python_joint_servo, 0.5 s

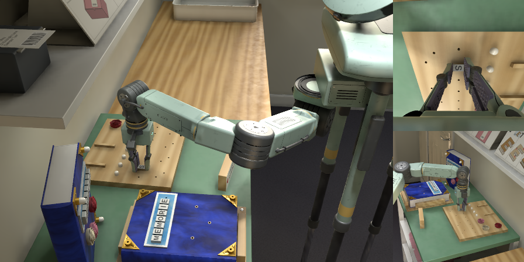R joints -62 105 87 94 75 92 -120, 741 121 41, 0 0 -100, 100 -5 0, 23. Torso joints 602. Base. Camera 473 1080 867, 8 -81 -58, -100 -10 -1
arm.servo_j([-1.077, 1.837, 1.520, 1.645, 1.303, 1.600, -2.102])
arm.gripper.move(0.023)
torso.move(0.602)
base.move(0.000, 0.000, 0.000)

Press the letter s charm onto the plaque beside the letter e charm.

arm.servo_j([-1.085, 1.907, 1.453, 1.592, 1.232, 1.675, -2.068])
arm.gripper.move(0.000)
